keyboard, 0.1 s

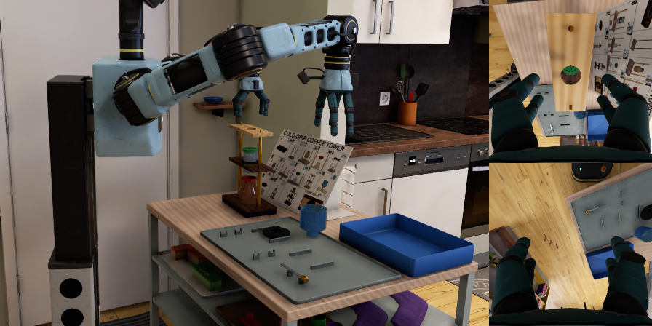R 216 228 1360, 0 100 0, -17 0 99, 112, tips 19 -66 131, 19 66 131, -19 66 131, -19 -66 131. L 31 316 2140, 1 100 0, 91 -1 42, 89, tips 19 52 131, 19 -52 131, -19 -52 131, -19 52 131. Base. Camera 1509, 1 23 97, 100 -3 0

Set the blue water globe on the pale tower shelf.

R> w1 L> w1 B 1 -2 -0.7
